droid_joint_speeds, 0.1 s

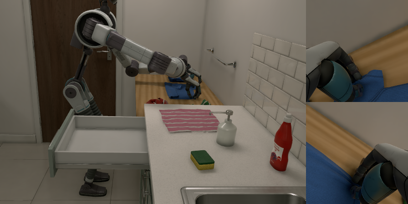R joints 88 27 -96 93 31 -67 83, 762 11 820, 2 0 -100, 100 -1 2, 8, tips 23 46 151, 30 73 153, 6 77 153. L joints 47 22 -16 85 13 -72 25, 837 306 820, 3 0 -100, -98 -20 -2, 10, tips 22 -46 151, 30 -76 153, 6 -78 153. Torso joints 508. Base. Camera 317 -2087 1503, 6 94 -33, 100 -5 5

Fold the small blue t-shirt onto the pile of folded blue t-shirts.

[-0.01, 0.01, 0.00, 0.03, -0.01, -0.01, 0.01, 0.97, 0.002, 0.016, 0.000, 0.000, 0.000, 0.000, 0.000, -0.015, 0.000, -0.01, 0.00, 0.00, 0.01, -0.01, -0.01, 0.01, 0.95, 0.002, -0.016, -0.001, 0.000, 0.000, 0.000, 0.000, 0.000, 0.000, 0.000, 0.000, 0.000, 0.00]
